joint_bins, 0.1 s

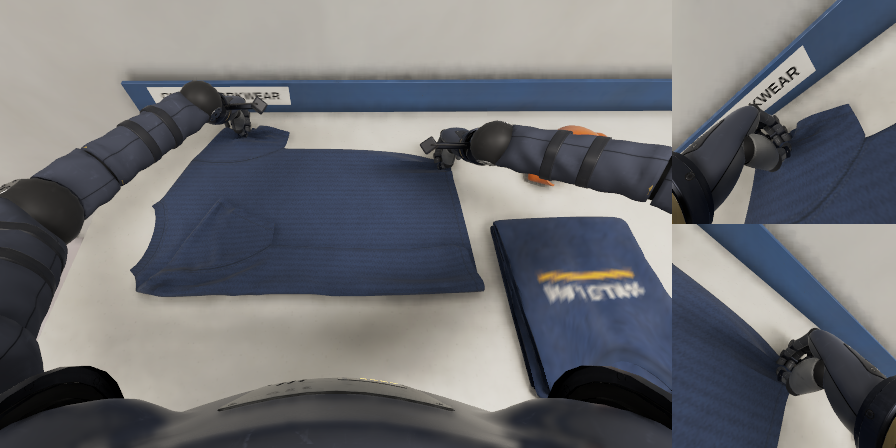R joints 72 50 -100 94 35 -46 71, 608 -252 813, 6 0 -100, 100 0 6, 0, tips 16 45 120, 21 59 124, 4 60 124, -12 59 122, -28 61 109. L joints 59 32 -68 64 40 -49 40, 714 234 813, 6 0 -100, -100 0 -6, 1, tips 16 -45 120, 21 -60 124, 4 -62 124, -12 -61 121, -28 -63 109. Torso joints 692. Base. Head 0 60. Camera 114 0 1387, 50 0 -87, 0 -100 0

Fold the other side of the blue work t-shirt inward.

128 128 128 128 128 128 128 0 128 128 128 128 127 128 128 128 128 128 128 128 128 128 128 127 129 128 130 127 127 129 0 128 127 128 128 128 128 128 129 128 128 128 128 128 128 128 128 128 128 128 128 128
